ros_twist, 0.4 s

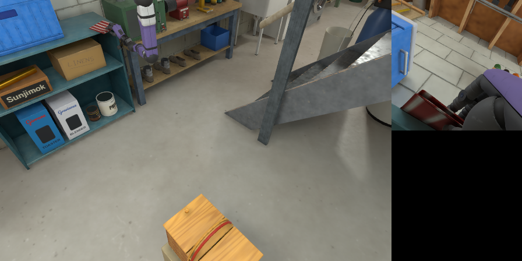R 354 381 941, 51 86 -6, 3 5 100, 6, tips 17 33 122, 27 52 121, 5 55 122, -12 55 119, -28 55 107. Base. Camera -1519 -314 1714, 70 1 -71, 1 -100 0

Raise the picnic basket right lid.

twist: {linear: {x: -0.002, y: -0.004, z: 0.011}, angular: {x: 0.00, y: 0.00, z: 0.00}}
gripper: {position: 0.000}
thumb: {thumb_x: 0.000, thumb_y: 0.003, thumb_z: 0.000}
index: {index_x: -0.001, index_y: 0.002, index_z: 0.000}
middle: {middle_x: 0.000, middle_y: 0.004, middle_z: 0.001}
ring: {ring_x: 0.000, ring_y: 0.000, ring_z: 0.000}
little: {little_x: 0.003, little_y: 0.010, little_z: 0.003}
cmd_vel: {linear: {x: 0.000, y: 0.000}, angular: {z: 0.000}}
